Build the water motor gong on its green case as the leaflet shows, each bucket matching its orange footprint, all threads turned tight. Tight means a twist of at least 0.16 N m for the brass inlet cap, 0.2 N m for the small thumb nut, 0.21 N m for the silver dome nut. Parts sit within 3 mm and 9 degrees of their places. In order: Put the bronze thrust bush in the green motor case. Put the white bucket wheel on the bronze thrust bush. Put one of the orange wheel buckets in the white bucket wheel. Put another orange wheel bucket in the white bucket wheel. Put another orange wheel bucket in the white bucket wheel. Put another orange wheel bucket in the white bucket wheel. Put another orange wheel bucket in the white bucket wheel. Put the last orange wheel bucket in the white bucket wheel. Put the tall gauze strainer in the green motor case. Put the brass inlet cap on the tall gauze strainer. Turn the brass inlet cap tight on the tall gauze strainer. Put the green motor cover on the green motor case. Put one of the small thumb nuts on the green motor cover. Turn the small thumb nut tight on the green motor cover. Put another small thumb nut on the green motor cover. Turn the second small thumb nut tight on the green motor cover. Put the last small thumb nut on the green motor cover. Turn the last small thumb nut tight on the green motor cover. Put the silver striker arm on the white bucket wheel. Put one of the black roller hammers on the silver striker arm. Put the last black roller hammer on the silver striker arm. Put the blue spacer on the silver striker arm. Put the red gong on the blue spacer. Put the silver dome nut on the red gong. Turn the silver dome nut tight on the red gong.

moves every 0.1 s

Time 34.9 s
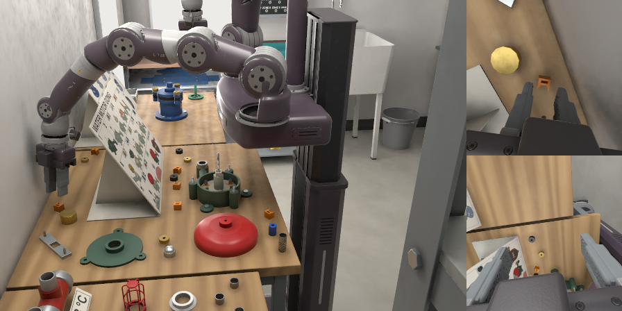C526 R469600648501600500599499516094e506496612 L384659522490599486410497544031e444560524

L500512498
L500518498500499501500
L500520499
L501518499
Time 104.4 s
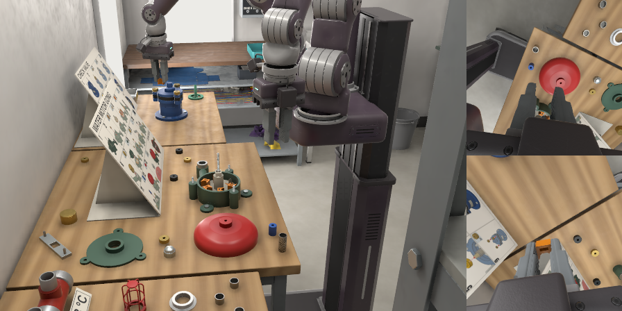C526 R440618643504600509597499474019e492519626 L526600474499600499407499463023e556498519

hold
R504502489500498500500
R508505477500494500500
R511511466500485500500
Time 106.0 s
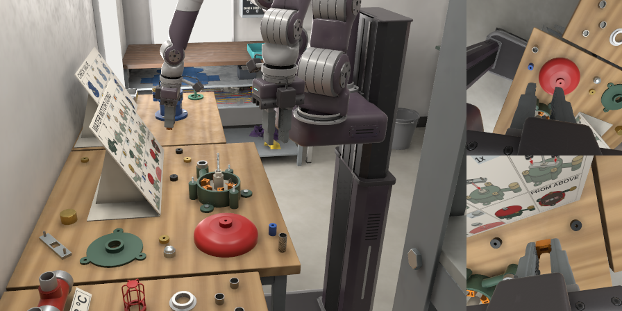C526 R453641596491600501493498600019e491522603 L526600474499600499407499463023e556498519

R508515472499456500500
R508515472500456500500
R509515472500456500500
R509515472500457500500
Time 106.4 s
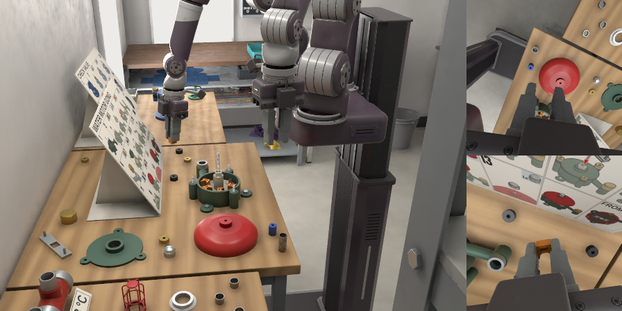C526 R456648584493600495434499575019e489527597 L526600474499600499407499463023e556498519

R509515472500457500500
R509515471499456500500
R509515471499456500500
R510517468500458500500
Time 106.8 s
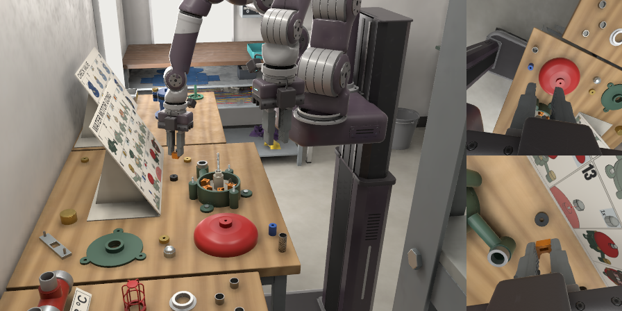C526 R460655571498600492402499519019e488534589 L526600474499600499407499463023e556498519

R512519465500460500500
R512520464499468500500
R511519465499477500500
R509516472499487500500
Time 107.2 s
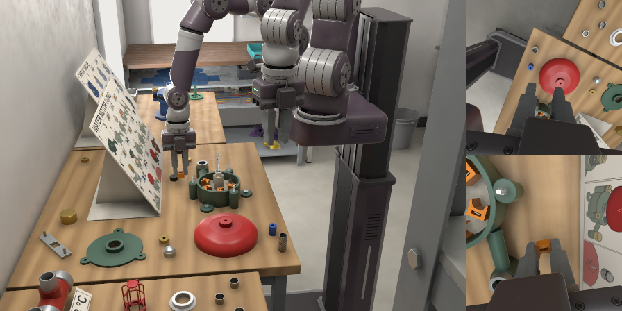C526 R465664556502600492403500477019e488543579 L526600474499600500407499463023e556498519

R506512479499494500500
R504507489
R501504497
R500505501
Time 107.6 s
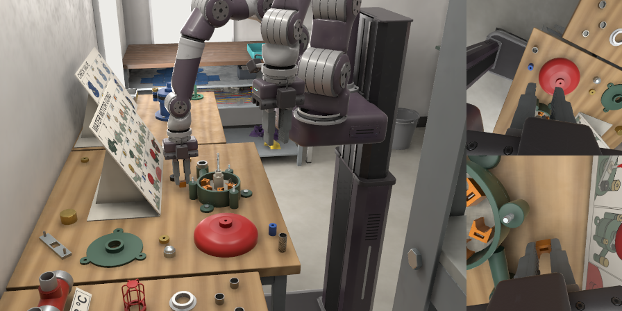C526 R466668552502600491403500474019e489547574 L526600474499600500407499463023e556498519

R500506502
R501506501
R501505501
R501503501
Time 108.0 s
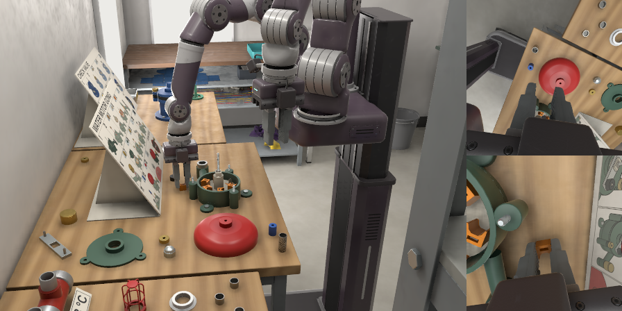C526 R466670552502600491403500474019e488549574 L526600474499600500407499463023e556498519

R500501501
R500501501
hold
hold
R500501501500500501515
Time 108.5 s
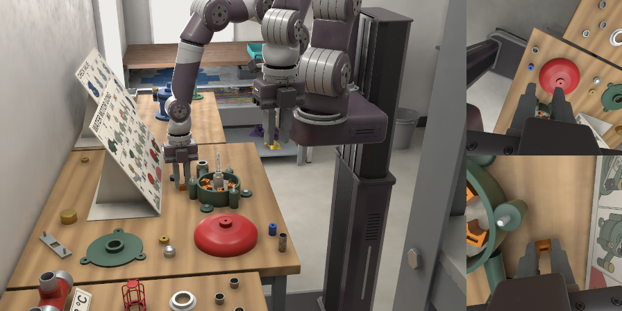C526 R466670552502600491403500474019e488550574 L526600474499600500407499463023e556498519

hold
R501501501500500500500
hold
R500494501500499500500
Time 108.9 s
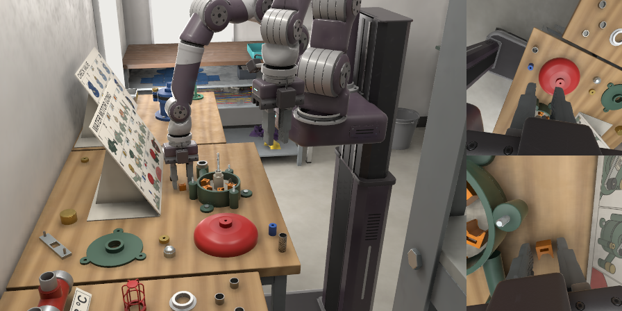C526 R466671552502600491403500474034e488550574 L526600474499600500407499463023e556498519

R500486501500497500500
R501484501500490500500
R502488501501479501500
R501493501502469501500
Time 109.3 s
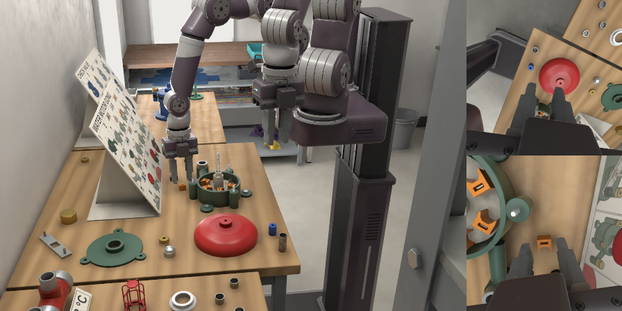C526 R466666552503600492409499459034e489546575 L526600474499600500407499463023e556498519

R500494501502462501500
R501494501502458502500
R501494501502457502500
R500494501502457502500
